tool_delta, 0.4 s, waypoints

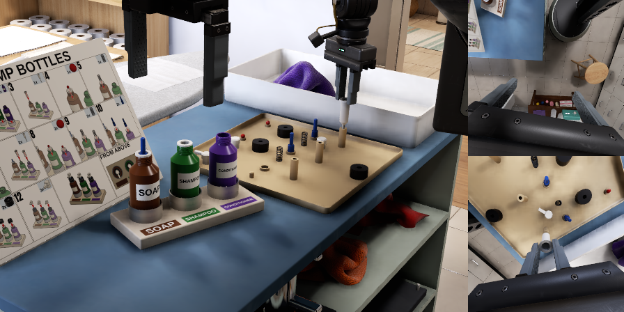R 256 528 1530, 0 100 0, -57 0 82, 26. L -57 245 751, 0 100 0, 71 0 -71, 110. Base. Camera 650, 1 40 91, 100 -3 0

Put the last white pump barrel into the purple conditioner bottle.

R500500480500500500474 L500500500 B500500500
